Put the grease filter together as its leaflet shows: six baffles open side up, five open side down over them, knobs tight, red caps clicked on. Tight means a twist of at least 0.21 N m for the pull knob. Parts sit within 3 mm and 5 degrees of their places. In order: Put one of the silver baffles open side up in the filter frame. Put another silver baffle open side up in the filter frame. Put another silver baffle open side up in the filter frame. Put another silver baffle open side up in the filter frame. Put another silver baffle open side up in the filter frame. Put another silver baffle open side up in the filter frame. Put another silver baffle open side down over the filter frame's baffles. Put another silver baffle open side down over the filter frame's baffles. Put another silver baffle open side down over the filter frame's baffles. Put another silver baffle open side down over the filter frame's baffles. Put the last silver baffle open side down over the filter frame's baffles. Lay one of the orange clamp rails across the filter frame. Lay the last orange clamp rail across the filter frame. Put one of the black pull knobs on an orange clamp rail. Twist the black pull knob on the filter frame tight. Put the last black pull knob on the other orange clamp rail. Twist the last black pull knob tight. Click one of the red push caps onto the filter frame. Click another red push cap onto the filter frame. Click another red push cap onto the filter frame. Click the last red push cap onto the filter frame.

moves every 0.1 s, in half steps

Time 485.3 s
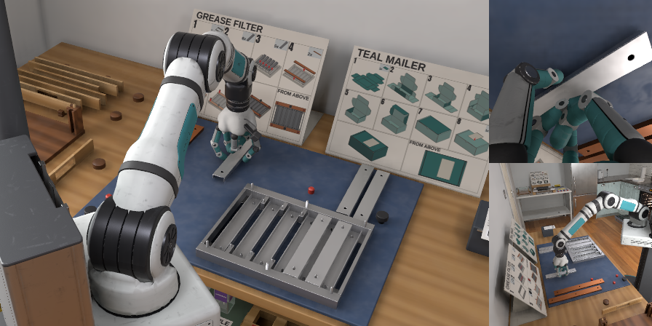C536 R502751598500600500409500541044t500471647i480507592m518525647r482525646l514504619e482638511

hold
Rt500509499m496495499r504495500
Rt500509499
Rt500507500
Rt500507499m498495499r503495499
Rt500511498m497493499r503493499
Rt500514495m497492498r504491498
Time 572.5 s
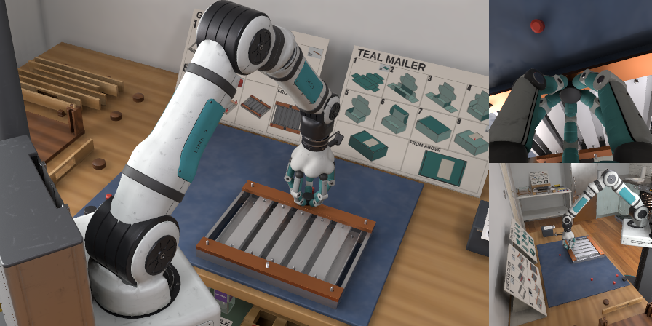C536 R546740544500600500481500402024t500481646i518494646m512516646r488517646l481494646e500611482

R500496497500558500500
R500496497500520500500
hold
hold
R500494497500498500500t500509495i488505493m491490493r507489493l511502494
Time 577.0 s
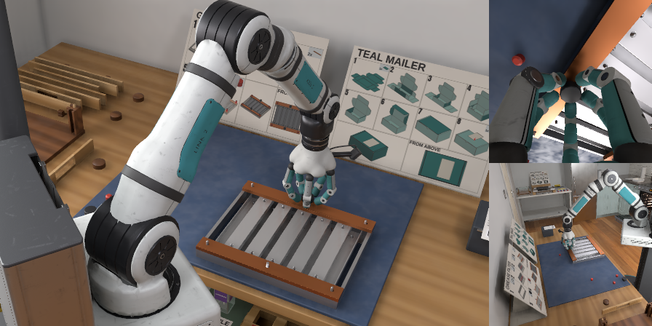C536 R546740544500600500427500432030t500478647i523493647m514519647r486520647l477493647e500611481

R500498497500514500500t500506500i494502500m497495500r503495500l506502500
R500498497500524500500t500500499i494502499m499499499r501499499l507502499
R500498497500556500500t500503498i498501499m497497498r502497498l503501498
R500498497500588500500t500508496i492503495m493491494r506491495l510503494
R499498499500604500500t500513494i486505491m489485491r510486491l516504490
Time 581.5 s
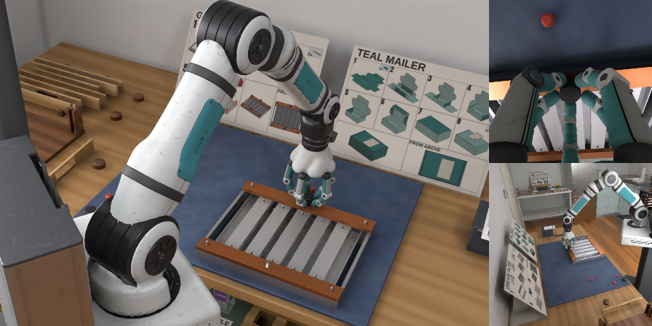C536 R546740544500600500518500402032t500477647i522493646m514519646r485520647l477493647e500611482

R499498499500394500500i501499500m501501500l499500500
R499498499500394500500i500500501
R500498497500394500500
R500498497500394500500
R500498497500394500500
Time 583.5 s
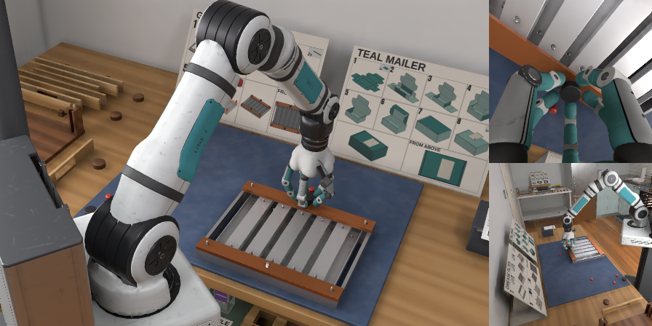C536 R546740544500600500419500559035t500475646i523492647m515520646r485521647l476492647e500611482

R500498497500394500500
R500498497500394500500
R499498499500394500500
R500498497500394500500
R500496497501396499500
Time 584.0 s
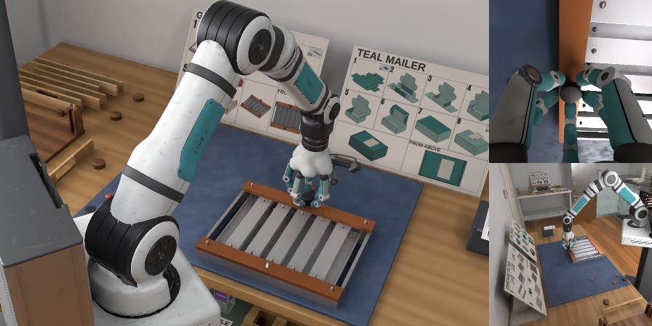C536 R546741544500600500406500466035t500475646i523492647m515520646r485521647l476492647e500611482

R500496497501412499500
R499498499500450500500
hold
R500498497
hold
Rt500502500i497501500m498498500r502498500l503501500
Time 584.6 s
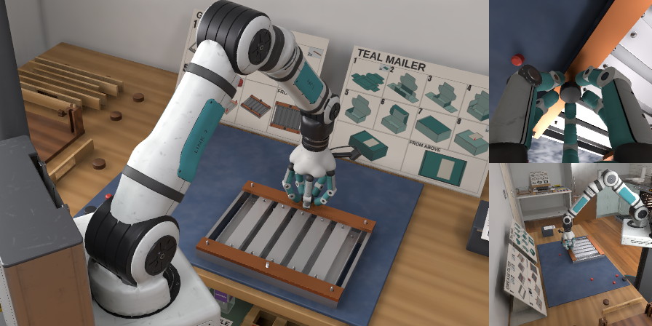C536 R546740544500600500428500431035t500475646i523492647m515520646r485521647l476492647e500611482

R500498497500504500500t500504500i495502500m497496500r503496500l505501500
R500498497500510500500t500504500r503496500l505502500
R500498497501516499500t500504500i495502500m497496500r503496500l506502500
R499498499501532499500t500504500i499500499m497496500r500499499l501500499
R499498499500564500500t500501500i498500499m499499500r501498499l503500499
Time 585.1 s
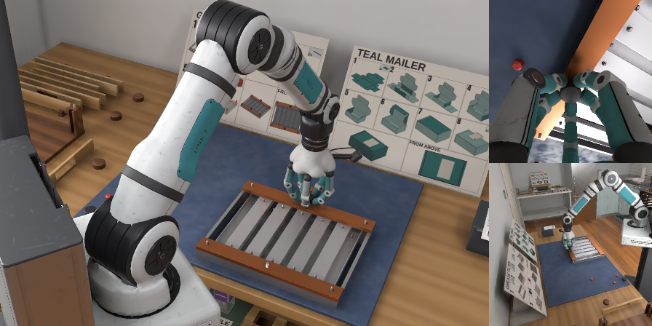C536 R546740544501600500419501442027t500479647i520494648m513517647r488518647l480494648e500611481

R500498497500592500500t500504498i492503496m495494496r505492496l509502496
R500498497500604500500t500508495i486505492m491489492r508487493l515504492
R500498497501606501500t500513493i481507489m488484488r512483489l521506488
R500498497501606501500m488485489
R500496497500606500500t500511494r511484490l519506489
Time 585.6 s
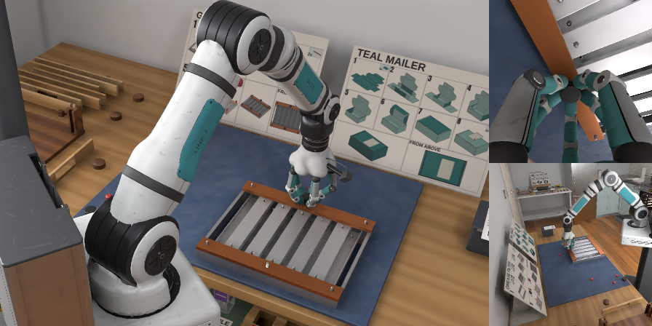C536 R546741544500600500404500529024t500481646i518494646m512516646r489517647l481494647e500611481

R499496499500606500500
R499496499500606500500
R500496497500606500500
R500496497500606500500
R500496497501606499500
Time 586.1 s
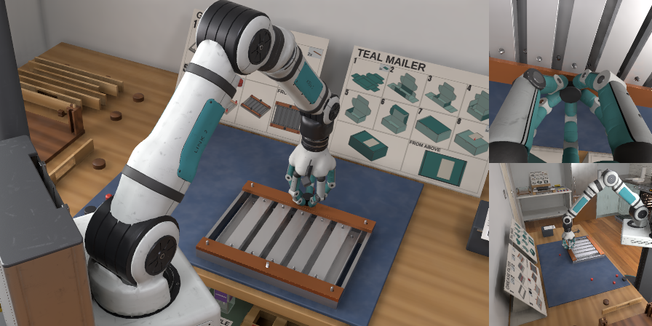C536 R546741544500600500470500595024t500481646i518494646m512516646r489517647l481494647e500611482

R501496499501606499500
R501496499501606501500
R501496499501606501500
R500496497500606500500
R500496497500606500500
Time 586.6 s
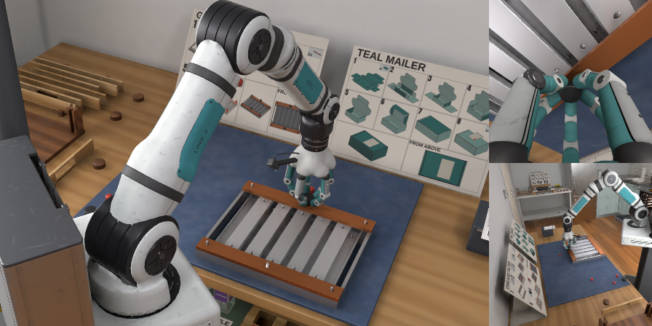C536 R546741544500600500562500578024t500480646i518494646m512516646r489516647l481494647e500611482

R500496497501606499500
R500496497501606499500
R500496497501606501500
R500496497501606501500
R500496497500606500500
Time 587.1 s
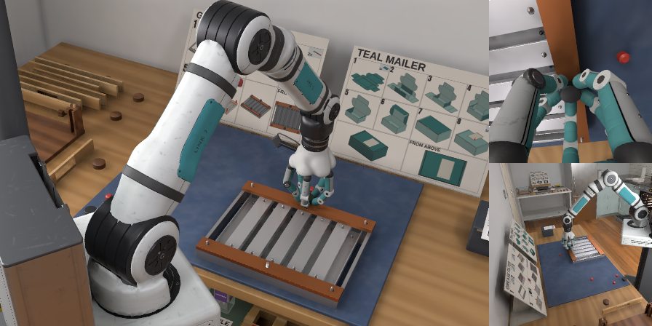C536 R546741544500600500600500492024t500480646i518494646m512516646r489516647l481494647e500611482

R500496497501606499500
R500496497501606499500
R500496497500606500500
R500496497500606500500
R500496497501606499500
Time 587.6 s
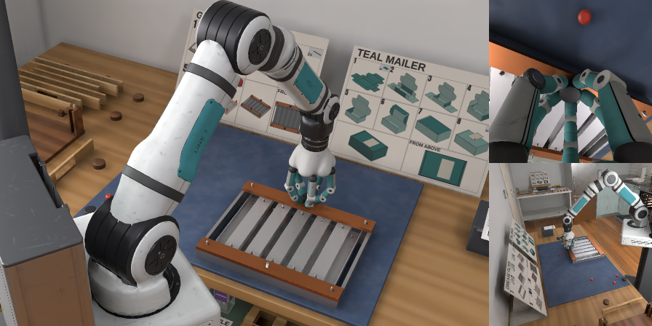C536 R546741544500600500541500409024t500480646i518494646m512516646r489516647l481494647e500611482

R500496497501606499500t500512494i483508490m488487490r510485490l519505490
R500496497501606501500
R500496497501606501500
R500496497500586500500
R500496497500544500500
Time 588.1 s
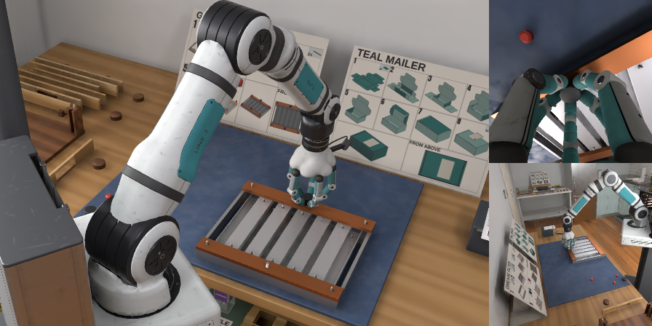C536 R546741544500600500457500410024t500481646i518494646m512516646r488516647l481494647e500611482

hold
R500496497501502499500
hold
hold
R500496497499496499500t500506497i490504495m493492495r506491495l511504495
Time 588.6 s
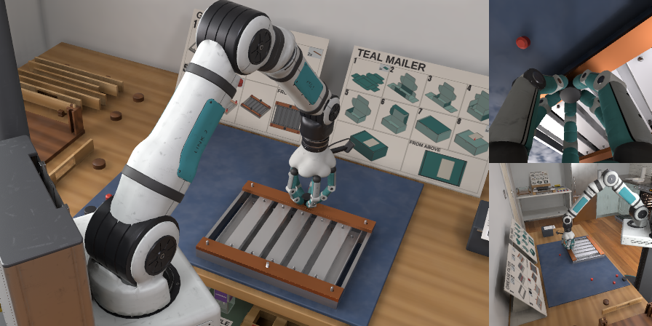C536 R546741544500600501455501411024t500481646i518494646m511516646r488516647l481494647e500611481

R500496497499492499500t500501500i499500500m499499500r501499500l501500500
R497496497500486500500t500499500i501500500m501500500r500501500l499500500
R498496496500476500500m501500500
R500498497500444500500t500499499i500500499m501500499r500501499l499500499
R499498499500412500500i501499499m501501499
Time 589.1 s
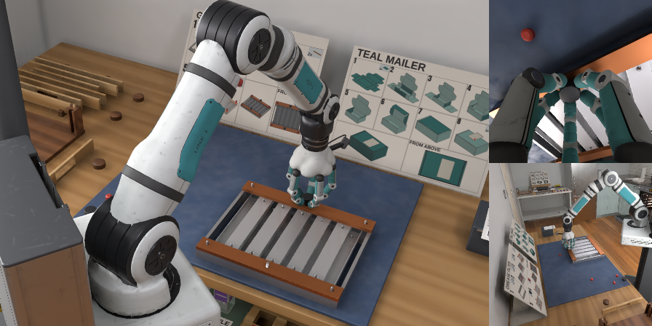C536 R546740544500600500478500403028t500478646i520494647m512517647r487518647l479493648e500611482

R499498499500396500500t500497499i503498499m502503499r499503499l498500499
R498498496500392500500r499502500l498500500
R500498497500390500500t500498500i502499500m501501500
R500498497500390500500m501501501l498499500
R500498497500392500500t500500501i501500501
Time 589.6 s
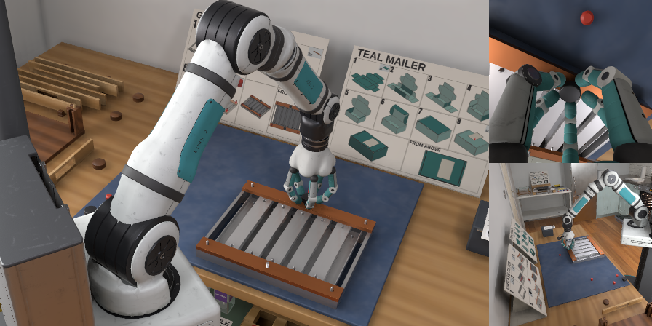C536 R546740544500600500569500428033t500476646i523493646m514520646r486520647l477493647e500611482

R500498497500392500500l499500500
R499498499500390500500
R499498499500390500500t500499500
R500498497499392499500
R500498497499392499500
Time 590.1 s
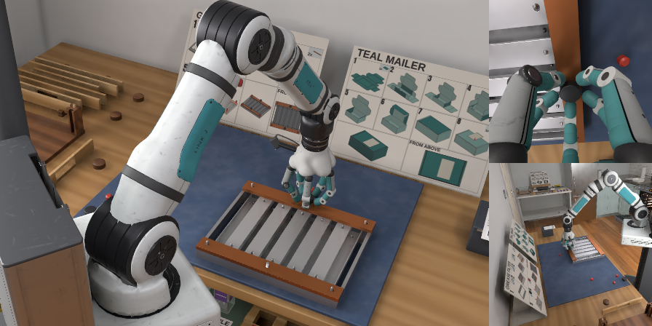C536 R546740544500600500598500519034t500475646i524493647m515520647r486520647l476492647e500611482

R499498499500392500500
R500496497500392500500
R500496497500392500500
R500498497500390500500
R500498497500390500500
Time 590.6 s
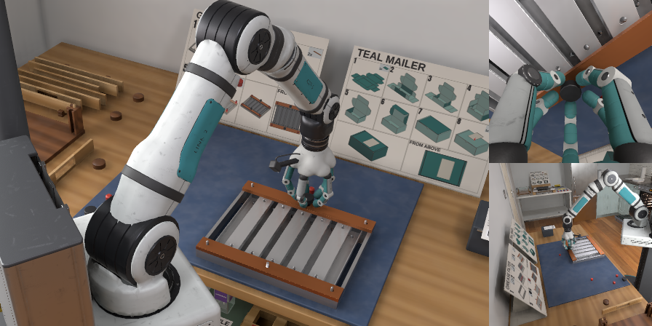C536 R546740544500600500537500593034t500475646i524493647m515520647r486520647l476492647e500611482

R500498497500392500500
R497498497499392499500
R497498497499392499500
R499498499500390500500
R500498497500390500500
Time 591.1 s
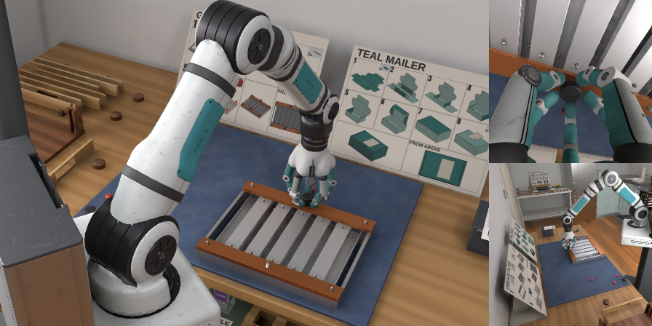C536 R546740544500600500441500581034t500475646i524493647m515520647r486520647l476492647e500611482

R500498497500392500500
R500496497500396500500
R500498497500428500500
R500498497500468500500
hold
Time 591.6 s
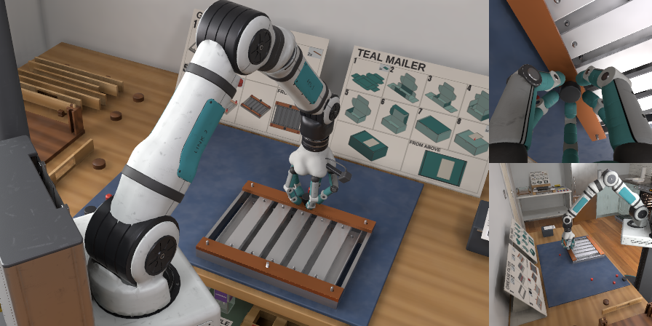C536 R546740544500600500402500521034t500475646i524493647m515520647r486520647l476492647e500611482

hold
R499498499501506499500i499500500m499499500r501499500l502500500
R499498499501510499500t500504500i495501500m497496500r503496500l505501500
R499498499500514500500l506502500
R500498497500522500500t500504501i495502500m497495500r503496500l506502500
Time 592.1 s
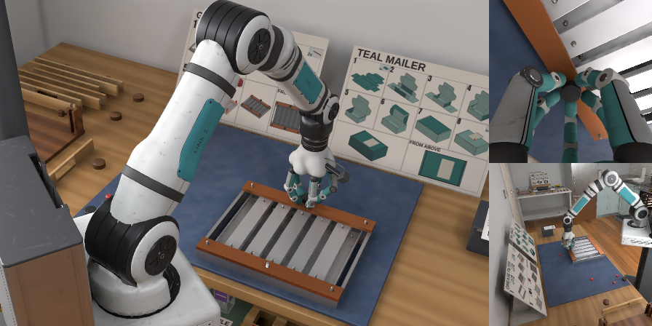C536 R546740544500600500404500527028t500477646i521493647m513518647r487518647l479493647e500611482

R500498497500556500500t500504501i497501500m497495500l506502500
R500498497500590500500t500505500i499501499m499499499r500499499l501500499
R500498497501606501500t500503498i495502497m496496497r502495497l506501497
R500500497501608501500t500507496i488505494m492490494r507489494l513503493
R499498499500608500500t500511493i482507490m488484490r511484490l519505489
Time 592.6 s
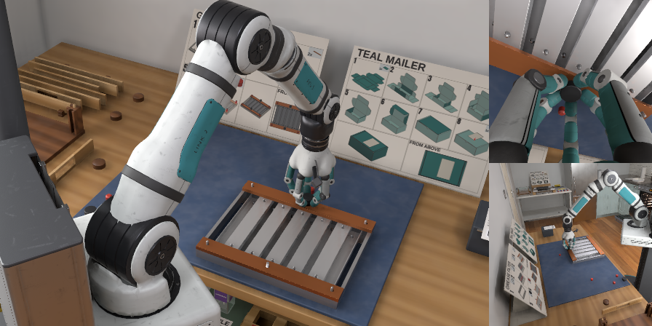C536 R546740544500600500449500586025t500480647i519493647m513517647r489517647l481494647e500611482

R499498499500610500500t500513493i481507489m487483488r511483489l521506488
R500498497500610500500
R500498497501610499500m488485489
R500498497501608499500
R500498497501608501500l520506489
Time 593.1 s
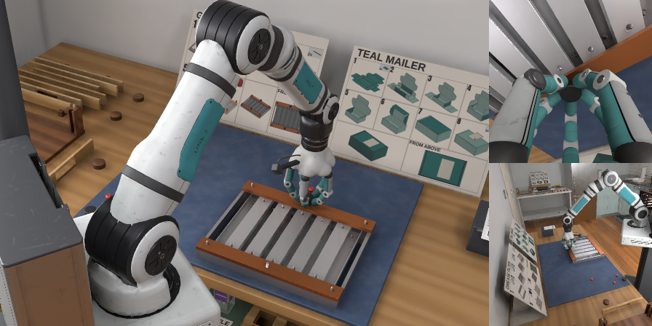C536 R546741544501600500545500589023t500480646i519493647m512515647r489516646l482494647e499611482

R500498497501610501500
R499498499500610500500
R499498499501608499500
R499498499501608499500
R500498497501610501500
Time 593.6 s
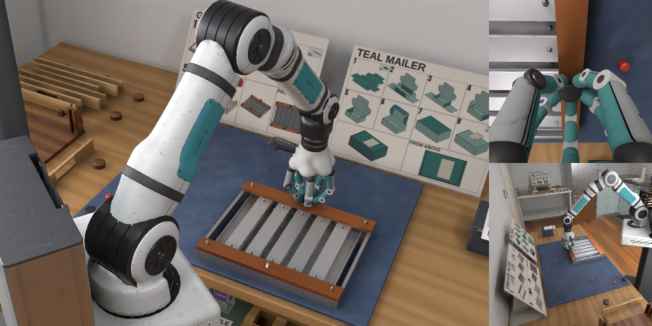C536 R546741544501600500600499510023t500480646i519493647m512515647r489516646l481495647e500611482

R500498497501610501500
R500498497501610499500
R499498499501610499500i482509489m487485489r510484490
R499498499500610500500
R501498499501610501500i483510490m485486489r508483490l520503489
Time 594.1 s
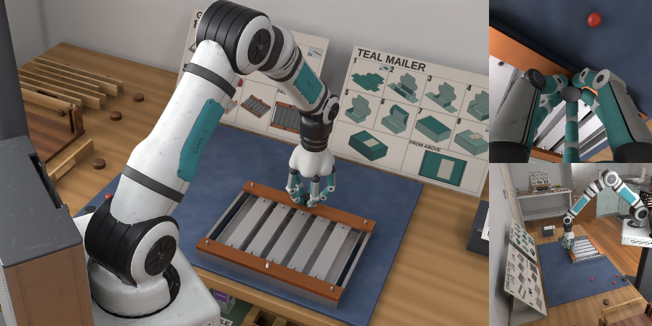C536 R545741544500600500553500415024t500480646i518491647m514514647r492517646l482497647e500611482

R501498499501610499500
R500498497501610499500i484513490m482488489r505481490l521498489
R500498497500608500500i485515490m481490489r504480490l522496489
R500498497500592500500i486517490m479491489r502479490l523493489
R500498497500570500500i488520490m478492489r500478490l523491489
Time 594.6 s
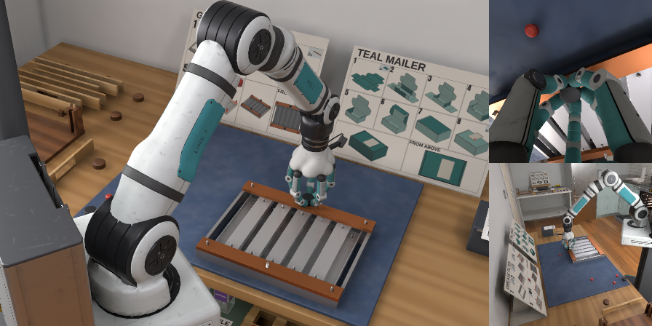C536 R546741544500600500473500404023t500481646i515488646m516511646r495519646l480502646e500611482

R499498499501540499500m478494489r498477490l524487488
Rm477495489r497476490
R499498499500506500500
hold
hold
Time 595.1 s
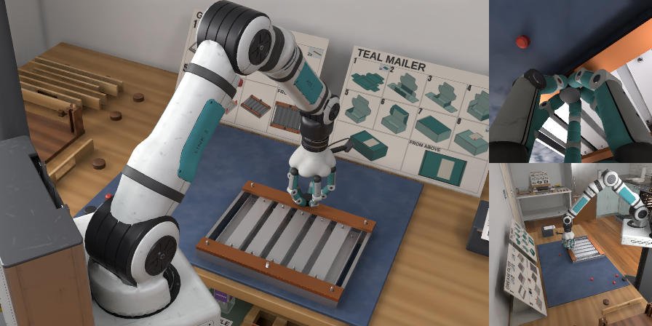C536 R546741544500600500457500410023t500481646i515488646m516511646r495519646l480501646e500611482

Rt501510495i490515493m482495492r499480492l521491491
Rt500504498i496505498m494498498r501493498l507498497
Rt500499500i501500500m500501500r499500500l499500500
Rr499500500
Rt500499500i501501500m499501500r498500500l499499500
Rt500499500i501501500m499501500
Rt500497500i503500500m500503500r497501500l498498500
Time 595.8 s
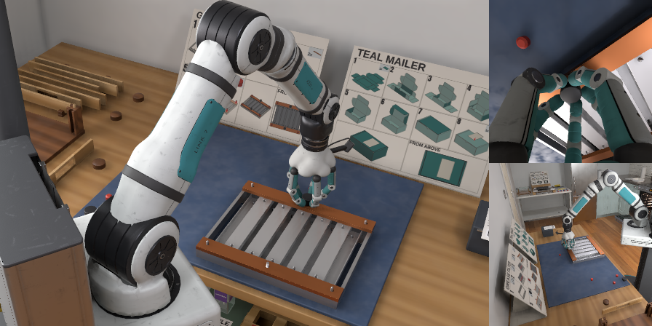C536 R546741544500600500456500410028t500479646i516487646m518512646r495522646l478502646e500611482

R498498496t500495500i507501500m501507500r494502500l495495500
Ri509503500m500508500r493503500l496493500
Rt500498500i506504500m498507500r493500500l498493500
Rm498504500r495499500l500495500
Rr497498500
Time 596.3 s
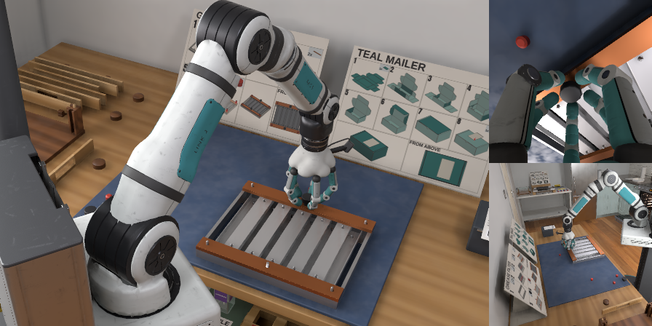C536 R546741544500600500456500410036t500474647i524491646m516521646r485522646l475493646e500611482

Ri500501500m499500500l500498500
Rm499500500
Rl500499500
R500496497t500498500i502500500m501502500r499501500l499499500
R500486497t500496500i504499500m502503500r497503500l496499500
R499476499
R486466498500492500500
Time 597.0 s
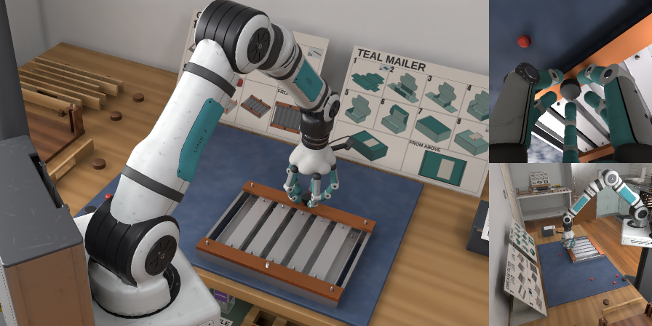C536 R546738544500600500456500410042t500471647i527491646m517523646r483523646l473491646e499610481

R466462495500480500500
R433472492500458500500
R405488490500438500500
R389498489500428500500
R386498490500426500500
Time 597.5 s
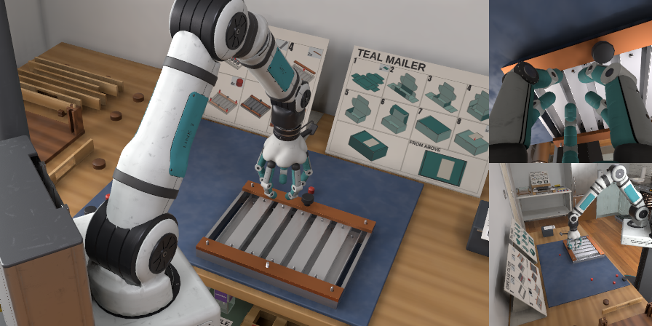C536 R527733542501600500497500400044t500470647i528490646m517524646r482524646l471491646e488602476

R386498490500426500500
R386498490499428501500
R386498490499428501500
R386498490500428503500
R386498490500426503500
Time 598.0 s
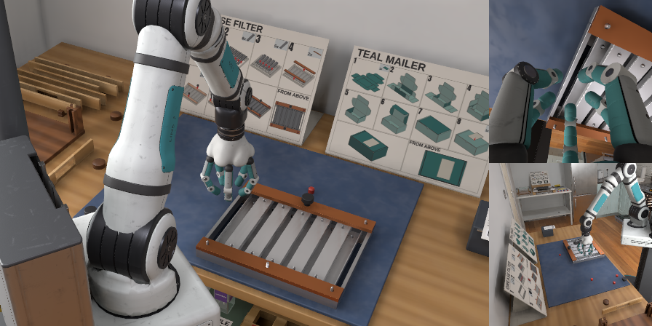C536 R496733540501600500560500420044t500470647i528490646m517524646r482524646l471491646e475597473

R386500490499426501500
R386500490500428500500
R386498490501428501500
R386498490500428503500
R386498490499426501500
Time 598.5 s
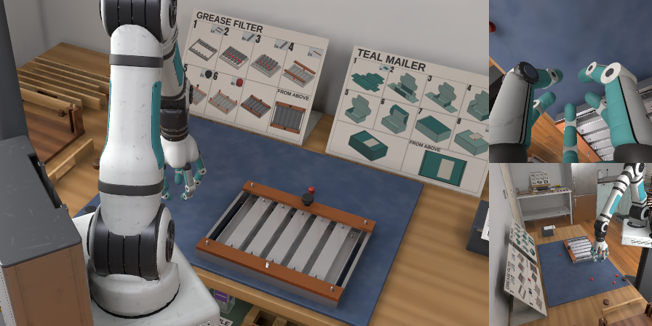C536 R466733538501600500597499476044t500470647i528490646m517524646r482524646l471491646e464594470

R385500491499426501500
R385498491499428501500
R388498491499428501500
R388498491500428503500
R389500492500428503500
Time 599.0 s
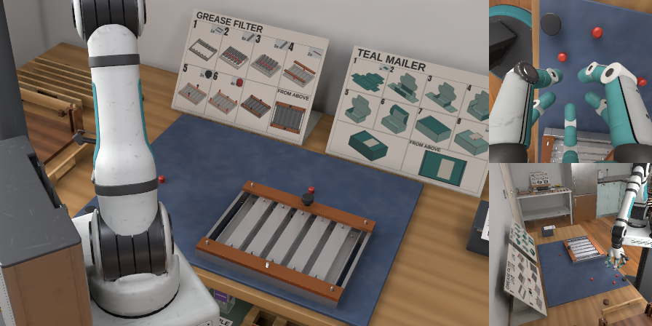C536 R436733536501600500590499543044t500470647i528490646m517524646r482524646l471491646e453595469

R395502492499432501500
R421508494499448501500
R450516495500468503500
R477512498500486503500
hold
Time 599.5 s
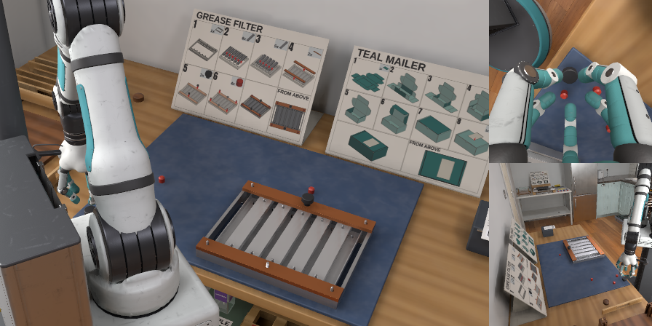C536 R417736534501600500566499575044t500470647i528490646m517524646r482524646l471491646e445597472

hold
hold
hold
hold
R503500500
hold
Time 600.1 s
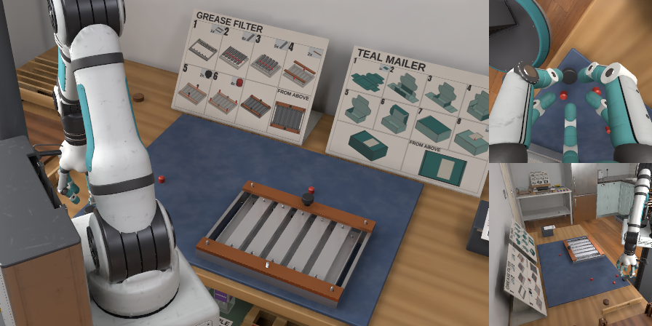C536 R417736535500600500566500575044t500470647i528490646m517524646r482524646l471491646e445598472

hold
hold
R506520497
R507540496
R507546496
R503540497
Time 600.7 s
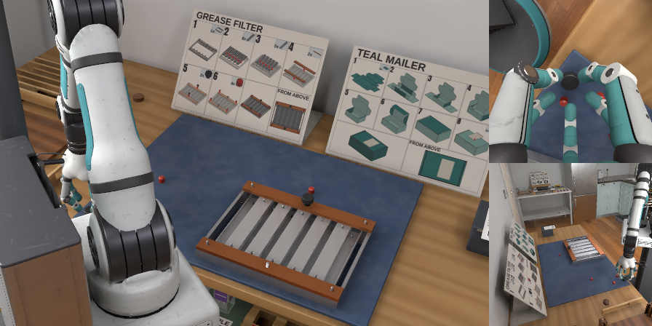C536 R418743534500600500566500575044t500470647i528490646m517524646r482524646l471491646e444600476

R500532497
R500524497
R501512499
hold
hold
hold
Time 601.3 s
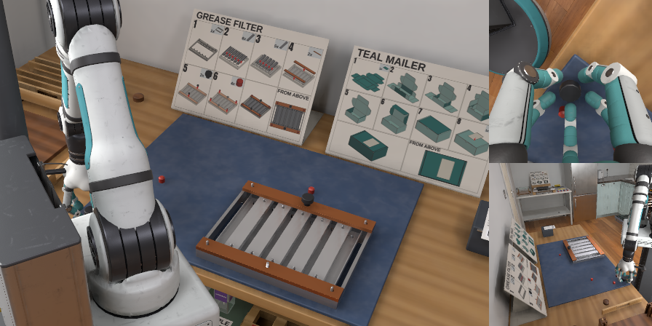C536 R418749534500600500566500575044t500470647i528490646m517524646r482524646l471491646e442603480

R501500499t500503500i498501500m498498500r502498500l503501500
Rt500505500i496501500m497496500r503497500l505501500
Rt500505500r503497500
Rt500505500i496501500m497496500r502496500l505501500
Rt500505500i496502500m497496500r502496500l505501500
Rt500505500i496502500m497496500r502496500l505502500
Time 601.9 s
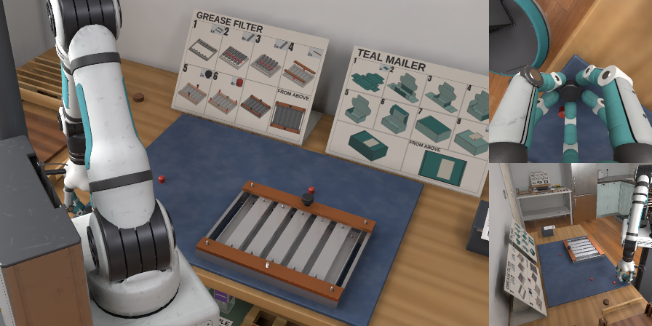C536 R418749534500600500566500575032t500477647i524492646m514519647r485520646l477492647e442603480

Rt500505500i496502500m497496500r503496500l505502500
Rt500505500i496501500m497496500r503496500l505502500
Rt500499500i496501500m500500499r503496500l501500500
Rt500499499i496501500m500500499r500500499l500500499
Rt500505497i497501498m496495497r503496497l506502497
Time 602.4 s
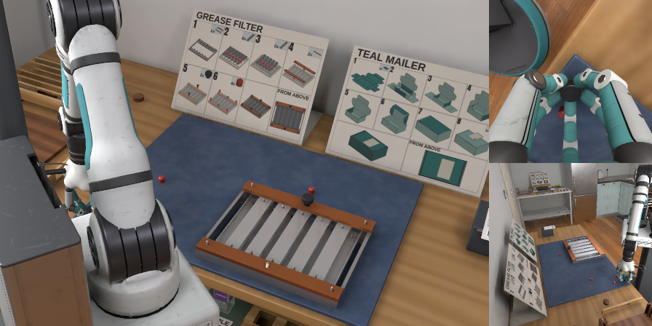C536 R418749534500600500566500575027t500479647i520493647m513518647r487517647l480493647e442603480

Rt500511496i491503495m492489495r507491495l513504494
Rt500514494i485505491m489484491r511486491l518506491
R501492499t500511495i488504493m491487492r509488493l514505493
R501478499
R501458499i488504494m490487492l514504493
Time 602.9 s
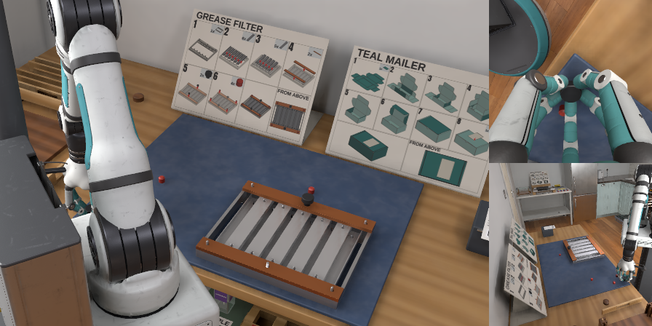C536 R418747534500600500566500575024t500481647i519494646m512516647r488517646l482494647e443602479

R501436499t500511495
R517428491500488500500
R543436480500464500500t500512494i487504493m490486491r509487492l515505492
R573458469500442500500t500513493i486505492m489485490r510486491l517506490
R592482463499428499500t500514493i484505491m488483489r511485490l518506490
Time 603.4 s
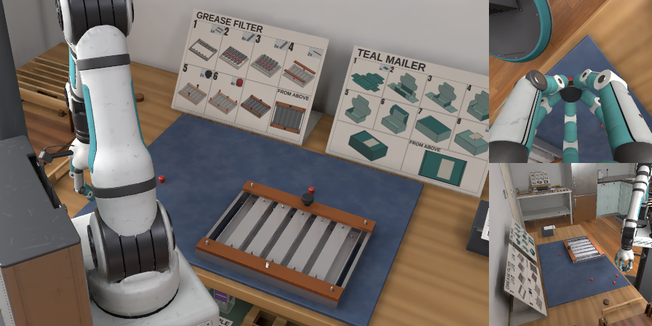C536 R429731530500600500540500591024t500481647i519494646m512517647r488516646l482494647e453592464

R599496459499422499500t500514492l519506489
R600498457499422499500m487483488
R599498459501422499500
R596500461501422499500
R580500465500436497500
